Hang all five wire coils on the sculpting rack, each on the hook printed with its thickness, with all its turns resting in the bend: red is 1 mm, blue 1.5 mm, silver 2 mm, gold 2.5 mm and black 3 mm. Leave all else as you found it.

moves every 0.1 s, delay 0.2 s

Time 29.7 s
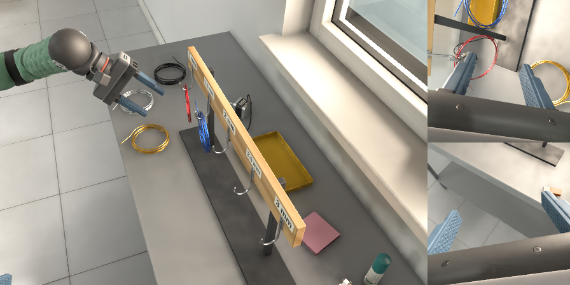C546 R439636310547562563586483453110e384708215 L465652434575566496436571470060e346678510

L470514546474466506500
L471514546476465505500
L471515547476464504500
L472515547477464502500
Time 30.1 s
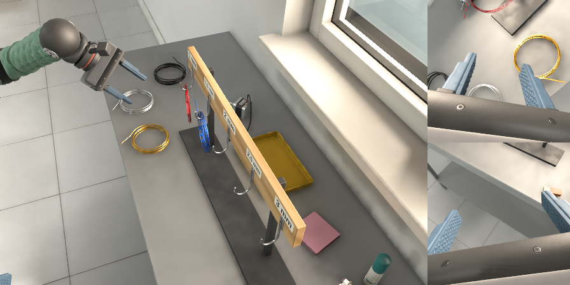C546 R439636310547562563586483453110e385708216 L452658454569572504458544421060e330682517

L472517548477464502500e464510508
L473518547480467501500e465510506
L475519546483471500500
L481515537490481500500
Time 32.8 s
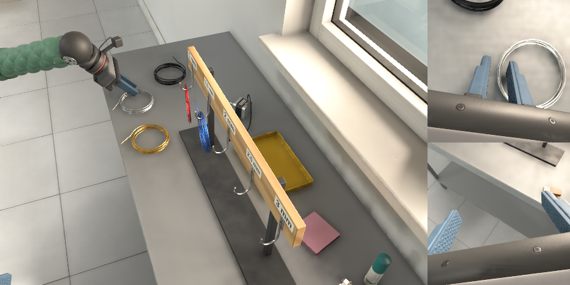C546 R438635310547562563586483453110e384708215 L442688490559579517527500404023e300691522

L499500499500500500497
hold
hold
L500500499500500500497
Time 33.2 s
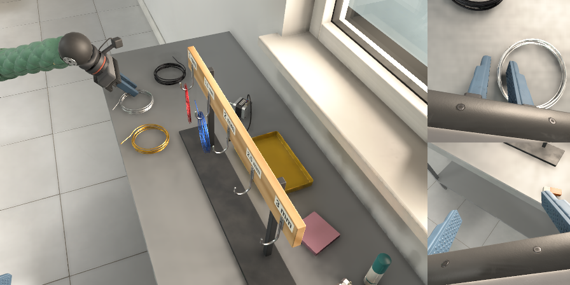C546 R439636310547562563586483453110e384708215 L442688490559579517527500404021e300691522

hold
L499500500500500501497
hold
L499500499500500500497
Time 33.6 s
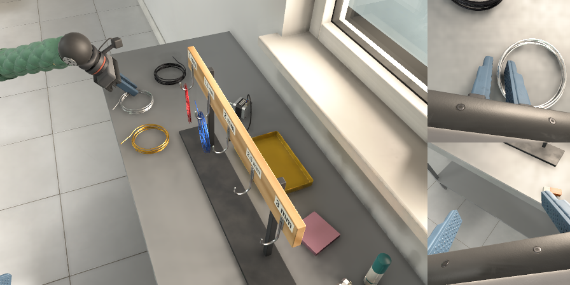C546 R438636310547562563586483453110e385708216 L442688490560579517527500404015e299691522

hold
L500500499500500500497
hold
L500500500500500500497
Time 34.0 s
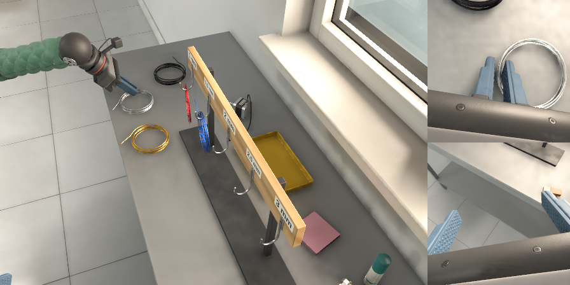C546 R439636310547562563586483453110e385708216 L442688490560579517527500404011e299691523

hold
L499500500500500500497
hold
hold
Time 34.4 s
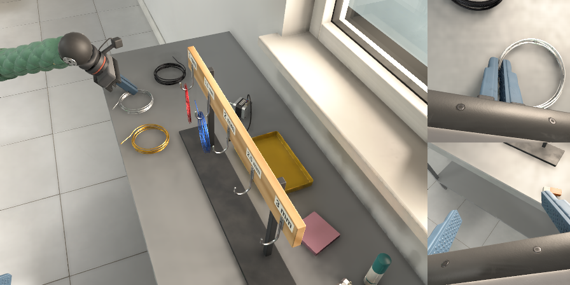C546 R439636310547562563586483453110e385708216 L442688490560579516527500404002e299691523

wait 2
L500495499500500501506
L500485499
L500472498500500500500e515498498
L499462497500500499506e518495498
L500463496e520494498
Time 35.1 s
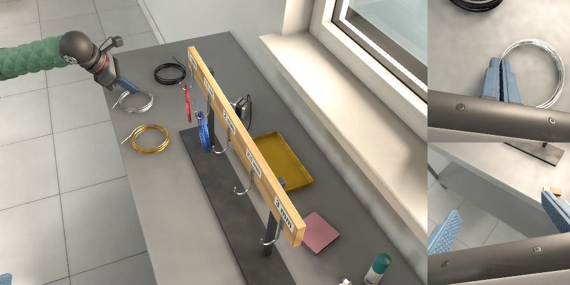C546 R439636310547562563586483453110e385708216 L442686490559579516527500404002e301690523

L500468496
L500481497
L500490498
L499497499
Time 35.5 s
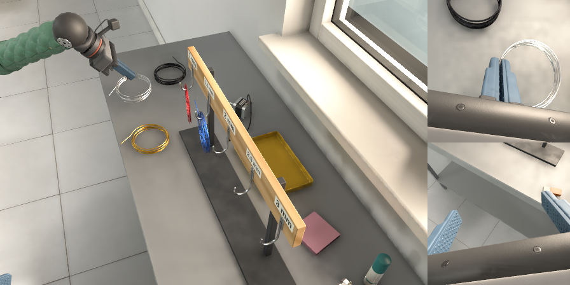C546 R439636310547562563586483453110e384708215 L442672489559579516527500404002e307687523

hold
hold
hold
L499498499
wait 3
L499496498
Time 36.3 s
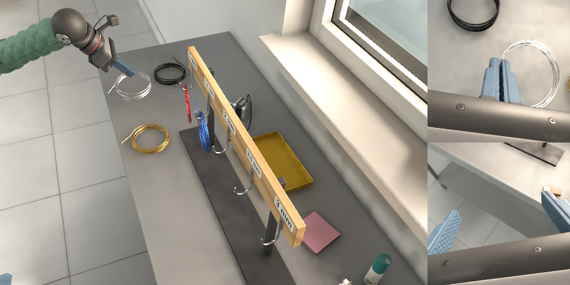C546 R439636310547562563586483453110e384708215 L442670489559579516527500404002e308686523

L502488492501501500500
L506478484502504500500
L512469471507512500500
L517466459513520500500
L521467449518528499500e547494486
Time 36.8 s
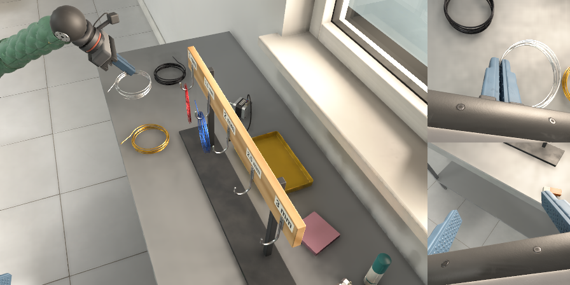C546 R439636310547562563586483452110e384708215 L444666486560579516524501403002e312686522

L523471446520532499500e546494484
L524475444522534498500e545492483
L525477443523534497500e544492482
L524480442524534496500e542493481
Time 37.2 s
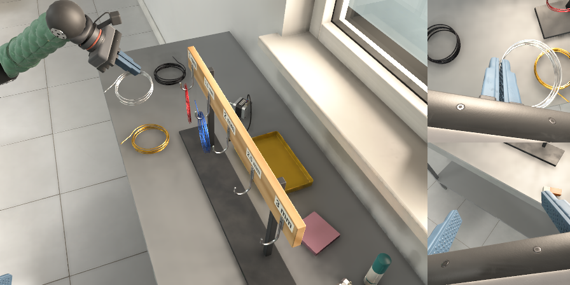C546 R439636310547562563586483453110e385708215 L452654467565575511488524404002e329682518

L524482442525533496500e541492479
L525483441525532495500
L525485441525531494500
L525486441526531493500
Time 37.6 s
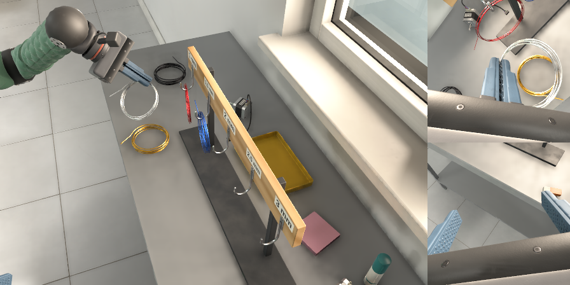C546 R439636310547562563586483453110e385708216 L463645443571570504449556435002e347677510

L525487441527530492500
L525488440528530492500
L524489441528529491500
L524490442528528490500
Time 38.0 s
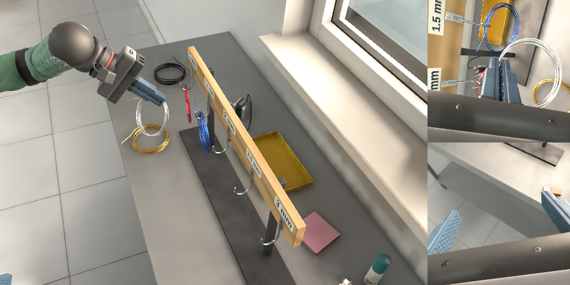C546 R439636310547562563586483453110e384708215 L475640418577563496437576487002e363671501

L525491441528527490500
L524493443524521491500
L523494446519517492500e532492465
L517497458510510495500
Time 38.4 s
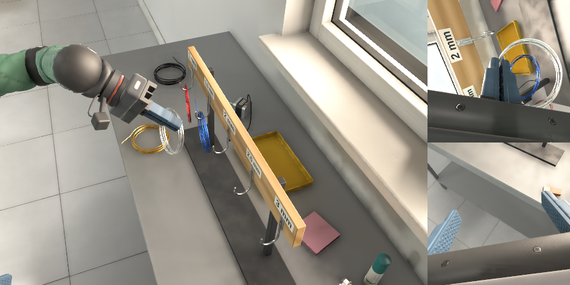C546 R439636310547562563586483453110e384708215 L485636394582556488453577543002e376663491

L511498473503504498500
L505498486
hold
hold
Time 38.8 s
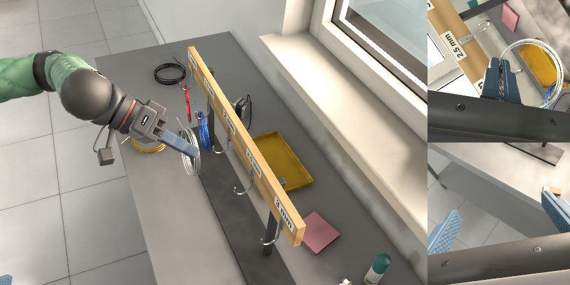C546 R439636309547562563586483453110e385708216 L493635375584553485468570563002e387660480

hold
hold
L499499501
L499499502
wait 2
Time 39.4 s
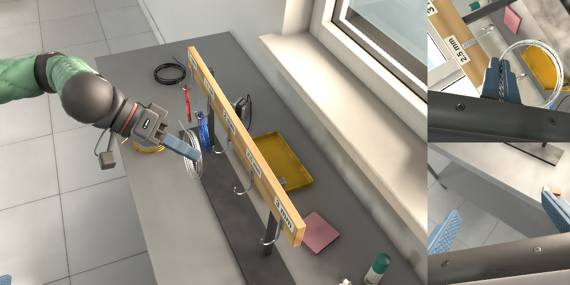C546 R439636309547562563586483452110e384708215 L494635374584552485468570563002e387660479

hold
L510503505
L522507510
L528510512
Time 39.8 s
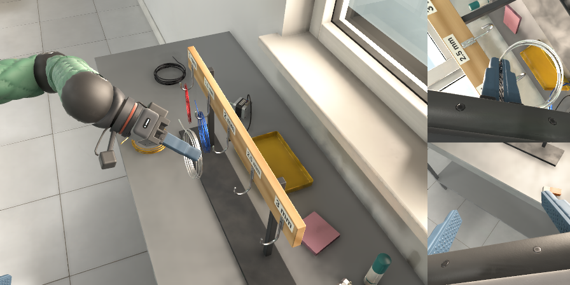C546 R439636309547562563586483453110e385708215 L494635375584552484468570563002e387660479

L526510512
L520511509500499500500
L512513506
L504516503
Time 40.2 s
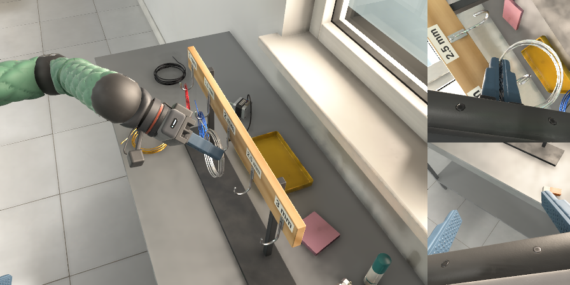C546 R439636309547562563586483453110e385708215 L506640379584553485467570563002e388661478

L500518502
L499518500
L499516500500500500520
L498509500
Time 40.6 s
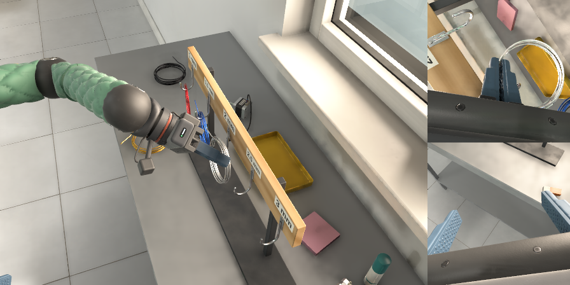C546 R439636309547562563586483453110e385708215 L508648380584553485467570563002e387664478

hold
hold
hold
hold
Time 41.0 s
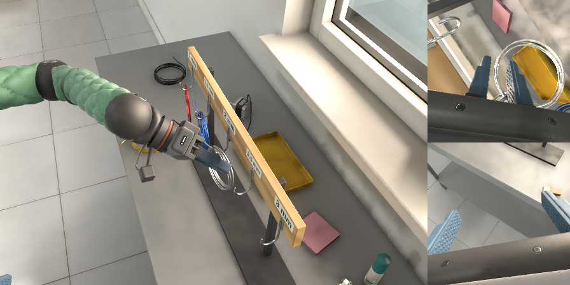C546 R439636309547562563586483453110e385708215 L508651380584553485467570563022e386667479

hold
hold
hold
hold
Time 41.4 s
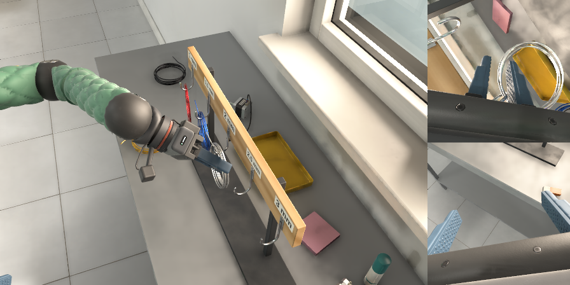C546 R439636309547562563586483453110e384708215 L508651380584553485467570563022e386667479

hold
hold
hold
hold
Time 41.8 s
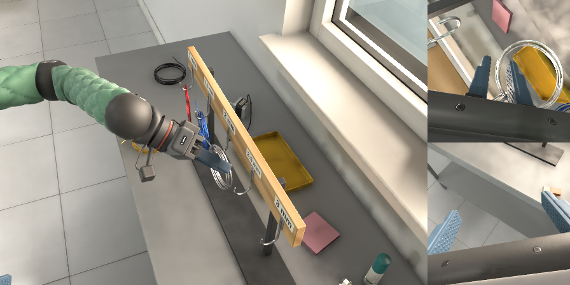C546 R439636309547562563586483453110e385708215 L508651380584553485467570563022e386667479

hold
hold
hold
hold
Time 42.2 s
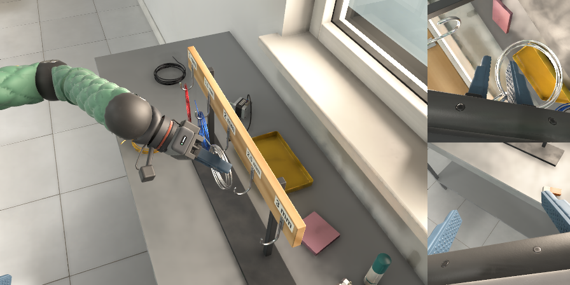C546 R439636309547562563586483453110e385708215 L508651380584553485467570563022e386667479

hold
hold
hold
L487496502
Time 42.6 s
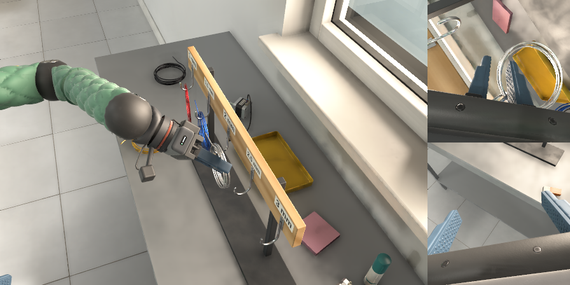C546 R439636309547562563586483453110e385708215 L508651380584553485467570563022e386667479

L473493505499499500538
L460493516493495503500
L454495527485489506500e477516522
L457500534477482508500
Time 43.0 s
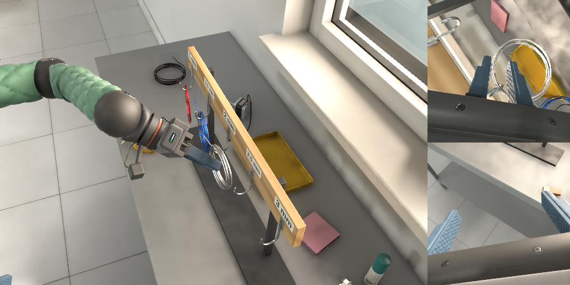C546 R439636309547562563586483453110e385708215 L500650382584553486466571561022e384667481

L464505535472476510500
L469507537469473512500
L470509538468472512500
L470510539469471511500
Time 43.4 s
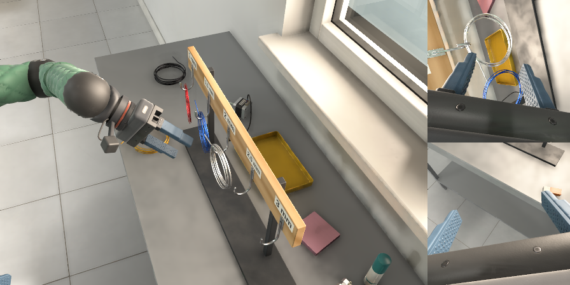C546 R439636309547562563586483453110e385708215 L482651397579560489442580515060e371676492

L472510539471471510500
L473511540471469509500
L474512540471468509500e476527506
L475513540472468509500
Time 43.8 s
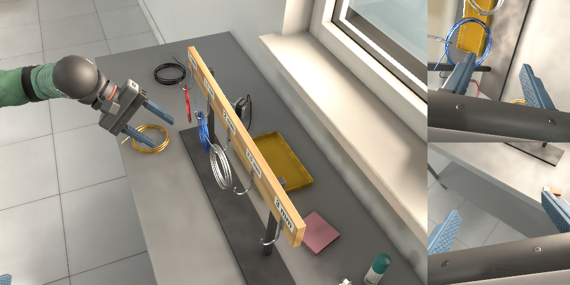C546 R439636310547562563586483453110e385708215 L472655412574566493436567462060e363683496

L476514540472467508500
L476515540473466508500
L476516541474466507500
L477517542476467506500e474525501
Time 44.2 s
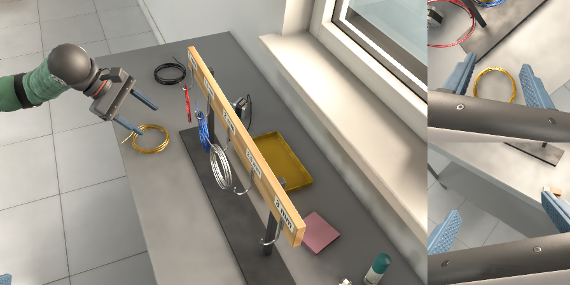C546 R439636310547562563586483453110e385708216 L461661428569573497459535416060e352693500

L478518540480471506500e475524501
L482517534487480504500
L488513525495490502500
L494507513
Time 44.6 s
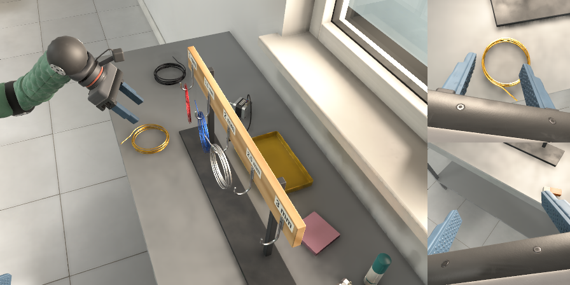C546 R439636310547562563586483453110e385708216 L452669447562579501501501400060e337704503

L498501505
L500498500500500500500
hold
L500500499500500500465
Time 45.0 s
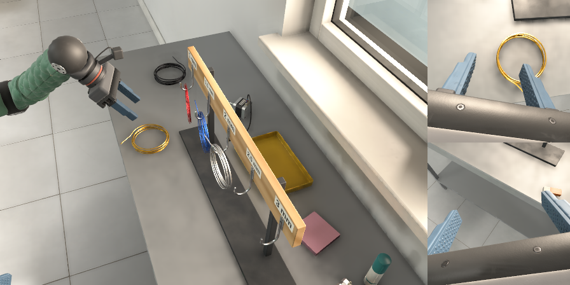C546 R439636310547562563586483453110e385708216 L450671450561579502504500400060e334704504

L506506499
L513513499
L520520499
L522524499
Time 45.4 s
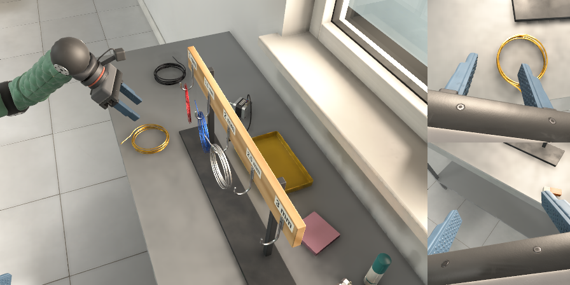C546 R438636310547562563586483453110e385708216 L452673450561579502504500400045e334704504

L515524499
L506522499
L500516499
L499511499
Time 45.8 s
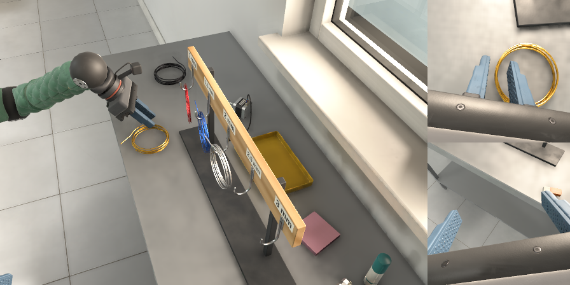C546 R439636310547562563586483453110e385708216 L460684450561579502504500400025e335708501

L499505499e499507495
hold
hold
hold
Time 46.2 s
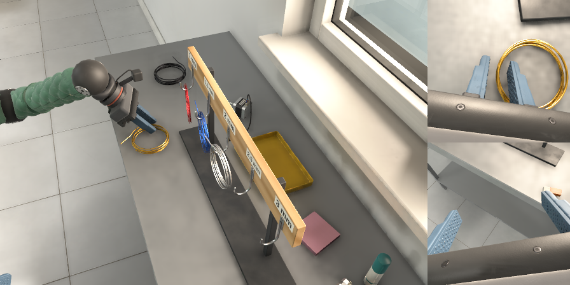C546 R438635310547562563586483453110e385708216 L460688450562579502504500400025e332710501

L499501499500500500494
hold
hold
L500501499500500501494
L500501500500500501494
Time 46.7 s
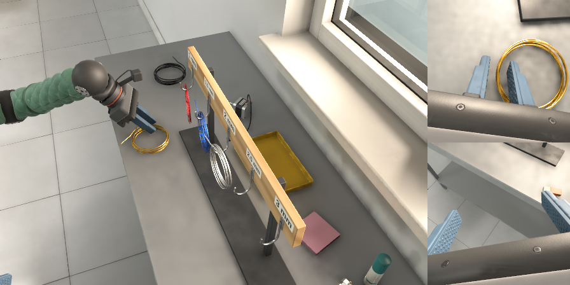C546 R439636310547562563586483453110e385708216 L460688450562578502504500400022e332710501

L500501500500500501494
hold
L500501500500500500497
hold
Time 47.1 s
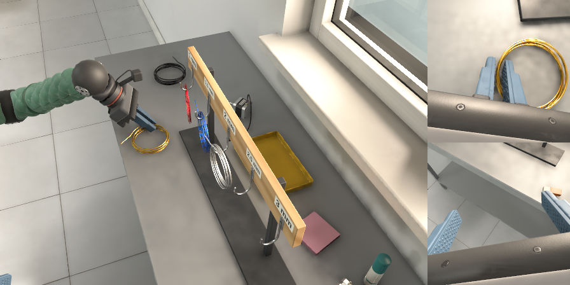C546 R439636310547562563586483453110e385708216 L460688450562579502504500400011e332710501

L500501499500500500497
hold
hold
hold
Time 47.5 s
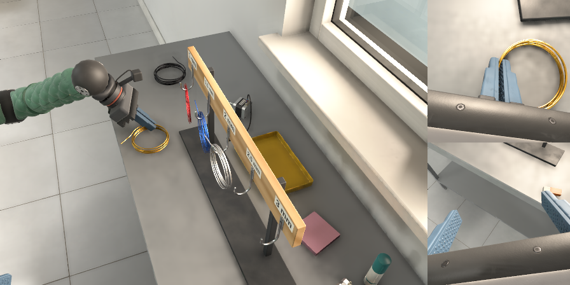C546 R439636310547562563586483453110e385708216 L460688450562578502504500400003e332710501

L500501499500500501497
L500496499
L500486499
L500472499500500500504
L499461497
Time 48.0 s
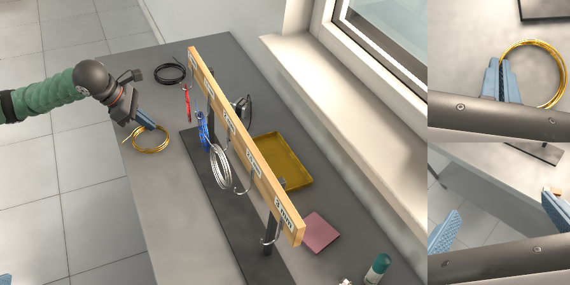C546 R439636310547562563586483453110e385708216 L460688450561579502504500400003e333710500

L499462496
L500469496
L501481497
L500492498
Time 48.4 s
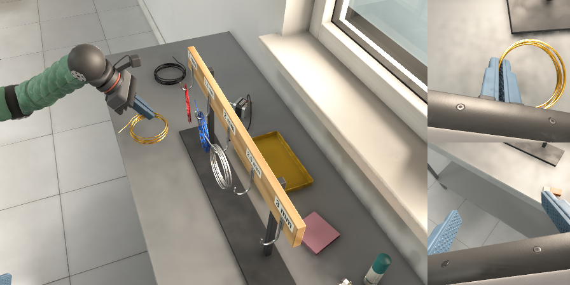C546 R439636310547562563586483453110e385708216 L460673449561579502504500400003e341703501

hold
hold
L499498500
hold
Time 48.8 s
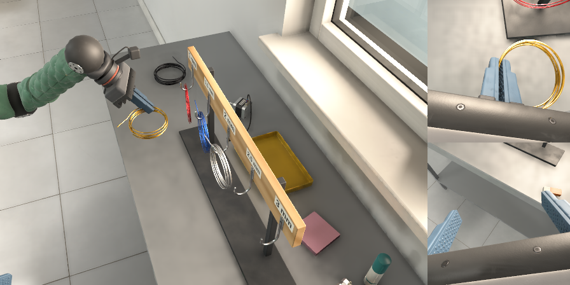C546 R439636310547562563586483453110e385708216 L460670449561579502504500400003e342703500

hold
L499498498
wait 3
L497488492501501499500e510500494
L496477482503504499500e518495492
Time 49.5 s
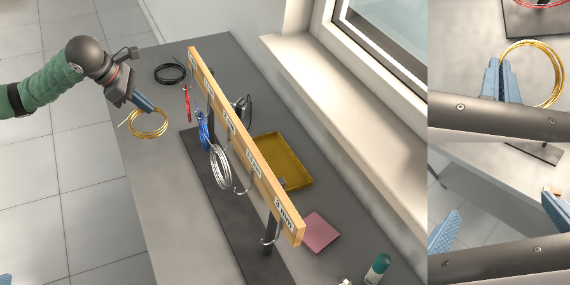C546 R439636310547562563586483453110e385708216 L460670448561579502504500400003e342703500

L499467467509513498500e527486491
L506463456515522496500e533478490
L513465448521529495500e537474488
L518470447523532494500e536474487
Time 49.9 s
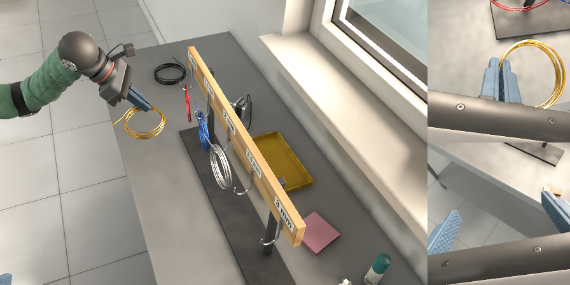C546 R439636310547562563586483453110e385708215 L460663442563578502495506400003e348699498

L521473445525533493500e536475484
L523476445526533492500e536476480
L526478443527533492500
L527481443527532491500
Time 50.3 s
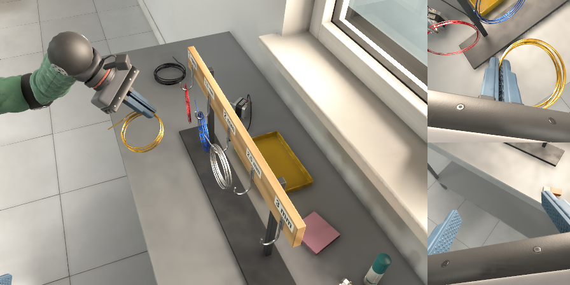C546 R439636310547562563586483453110e385708216 L467650420568573498456539419003e363688494

L528483443528531491500
L529484444529530490500
L528486445529529490500
L528487445529529489500
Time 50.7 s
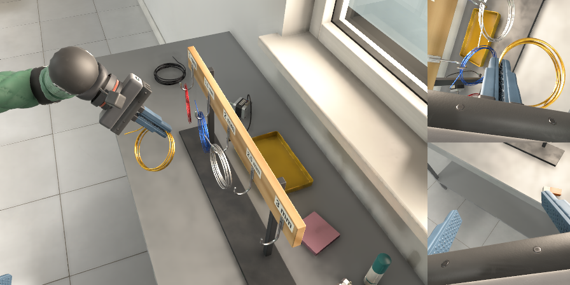C546 R439636310547562563586483453110e385708215 L479643396575566493436569467003e378676485

L529488444531528489500e528477470
L529490445530526489500
L528492445526523490500
L526493448522518491500
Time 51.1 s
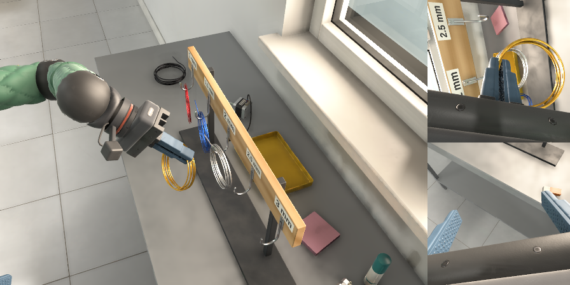C546 R439636309547562563586483452110e385708215 L492638373580559489445579527003e390663474

L519495459513511494500
L512497472505505497500
L506498487
hold
